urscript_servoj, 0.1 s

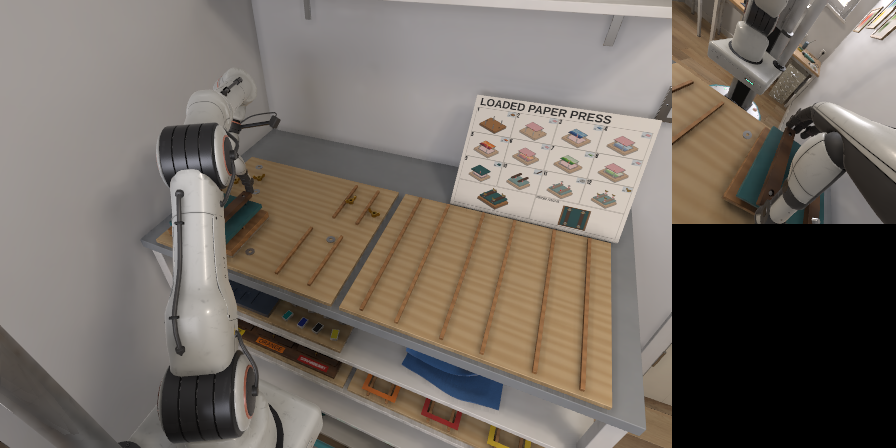R joints -30 40 64 -34 139 157, 501 316 97, -2 1 -100, -100 0 2, 136, tips 21 -20 172, 30 156 172, 5 157 173, -17 153 171, -40 151 143. Torso joints 444. Base. Camera -103 -316 742, 66 36 -66, 44 -90 -5
servoj([-0.5239, 0.7023, 1.1141, -0.5957, 2.4327, 2.7385])
rq_move(0)
set_thumb([0.021, -0.020, 0.172])
set_index([0.030, 0.156, 0.172])
set_middle([0.005, 0.157, 0.173])
set_ring([-0.017, 0.153, 0.171])
set_little([-0.040, 0.151, 0.143])
set_torso([0.444])
set_base([0.000, 0.000, 0.0000])

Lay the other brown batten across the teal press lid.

servoj([-0.5225, 0.7006, 1.1284, -0.5716, 2.4030, 2.7512])
set_thumb([0.022, -0.012, 0.174])
set_index([0.029, 0.147, 0.176])
set_middle([0.005, 0.153, 0.173])
set_base([0.000, 0.000, 0.0001])
